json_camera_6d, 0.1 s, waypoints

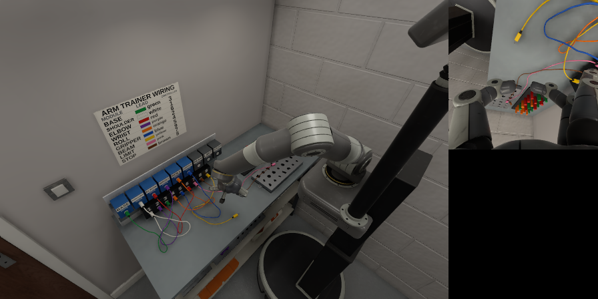R 49 219 1092, 19 48 86, -89 -28 35, 25, tips 0 -25 157, 30 119 162, 0 23 160, -30 124 157. Base. Camera 1084, -2 -74 -67
{"arm": {"position": [0.049, 0.219, 1.092], "rotation": [-0.412, 0.829, -0.379, -0.892, -0.282, 0.354], "gripper": 0.025, "thumb": [0.000, -0.025, 0.157], "index": [0.030, 0.119, 0.162], "middle": [0.000, 0.023, 0.160], "ring": [-0.030, 0.124, 0.157]}, "base": [0.000, 0.000, 0.000]}

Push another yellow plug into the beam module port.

{"arm": {"position": [0.055, 0.230, 1.092], "rotation": [-0.475, 0.813, -0.336, -0.848, -0.322, 0.420], "gripper": 0.026, "thumb": [0.000, -0.026, 0.158], "index": [0.030, 0.124, 0.157], "middle": [0.000, 0.024, 0.160], "ring": [-0.030, 0.124, 0.157]}, "base": [0.000, 0.000, 0.000]}
